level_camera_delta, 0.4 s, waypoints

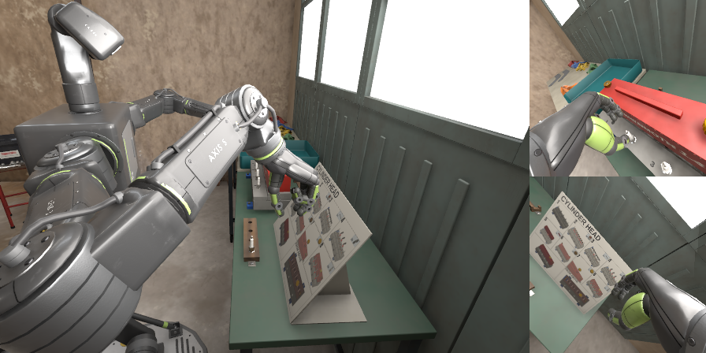R 60 268 453, -1 100 0, 94 1 34, 25, tips 15 27 124, 24 67 126, 6 67 125, -10 40 66, -21 39 60. L -27 398 1194, 26 96 0, -42 12 -90, 34, tips 15 -22 125, 24 -71 125, 6 -72 125, -10 -40 66, -21 -39 59. Base. Camera 1403, 1 40 92, 100 -3 0

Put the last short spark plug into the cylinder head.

R501500500500500500501t500500500i500500500m500501500r500500500l500500500 L502475410499511500501t500500500i500500500m499499500r500500500l500500499 B500500500
